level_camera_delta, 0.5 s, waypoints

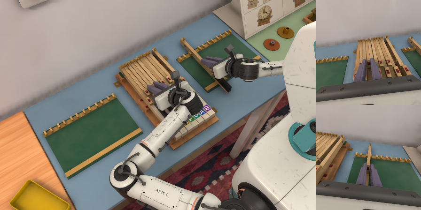R 205 956 812, -44 59 68, 84 0 54, 13. L -17 928 658, -47 58 66, 81 -1 58, 17. Base. Camera 1870, 0 85 53, 100 0 0

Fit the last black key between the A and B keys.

R485428489500499500487 L493445485500501500500 B500500500
